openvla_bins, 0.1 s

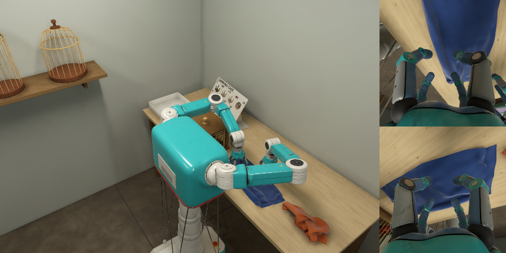R 465 260 1711, 5 76 65, -65 52 -56, 54, tips 0 -34 123, 34 0 123, 0 34 124, -33 0 123. L 295 234 1741, 13 82 56, 52 -54 67, 54, tips 0 33 123, 33 0 123, 0 -34 123, -34 0 123. Base. Camera 1353, -2 -81 -59

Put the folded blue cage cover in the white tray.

127 122 136 127 116 121 109 128 128 128 128 128 128 128 128 128 128 128 128 132 133 122 125 124 128 109 128 128 128 128 128 128 128 128 128 128 128 128 128 128 128
